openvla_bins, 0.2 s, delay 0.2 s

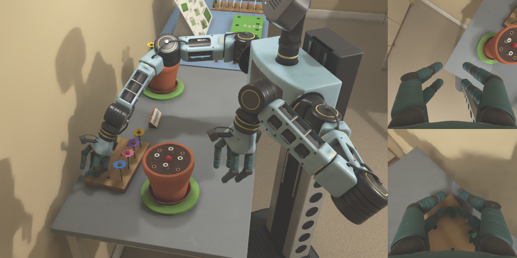R -360 141 1387, -47 84 26, -57 -52 64, 25, tips 18 -20 131, 19 21 131, -19 20 131, -19 -21 131. L 85 104 1001, -25 80 54, -34 -59 73, 35, tips 19 26 131, 19 -26 131, -19 -26 131, -19 26 131. Base. Camera 1038, 0 -78 -63

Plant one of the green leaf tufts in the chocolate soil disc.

128 128 128 128 128 128 19 128 131 128 128 126 128 128 126 128 128 130 128 128 128 128 128 128 128 82 128 128 128 128 128 128 128 128 128 128 128 128 128 128 128
